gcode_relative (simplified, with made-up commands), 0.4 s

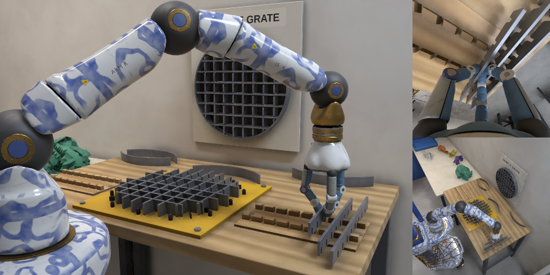R 486 -394 46, 0 -1 -100, 1 -100 1, 0, tips 0 -10 146, 5 4 146, -5 4 146. Base. Camera -335 -613 354, 84 52 -18, 53 -85 -2

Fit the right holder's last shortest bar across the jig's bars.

G91 G1 X15.9 Y44.3 Z43.3 A0.2 B0.3 C10.4 S37.1
